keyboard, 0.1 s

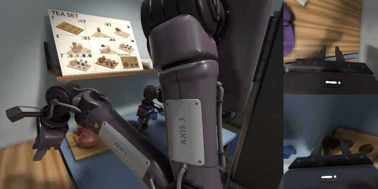R 29 447 807, -13 99 10, -58 0 -81, 57. L -289 312 382, -51 86 7, -50 -36 79, 30. Base. Camera 502, 1 31 95, 100 -5 0

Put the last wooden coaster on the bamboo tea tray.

R> a15 f1 s6 q3 x7
